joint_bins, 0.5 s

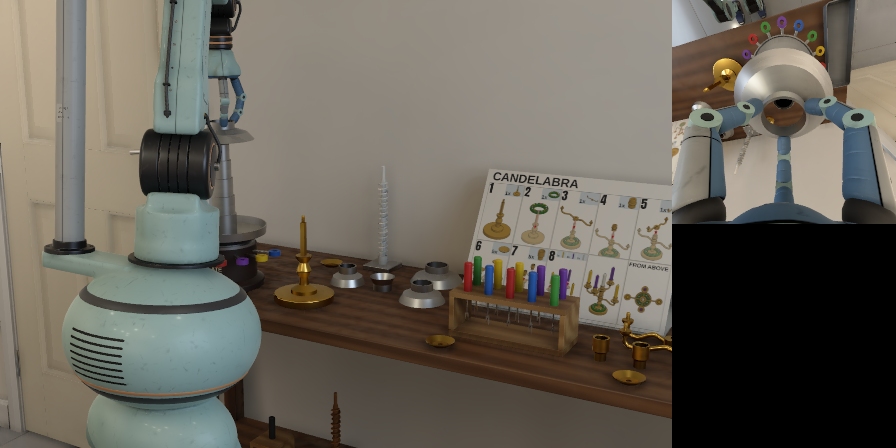R joints -31 6 100 -3 70 -15, 375 215 374, 0 0 -100, 68 73 0, 53, tips 0 -35 146, 30 17 146, -29 17 146. Torso joints 304. Base. Camera -1218 -1047 626, 83 50 -24, 52 -85 0

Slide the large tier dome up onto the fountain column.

129 139 151 127 95 129 68 128 128 128 128 128 128 128 128 128 128 128 128 128
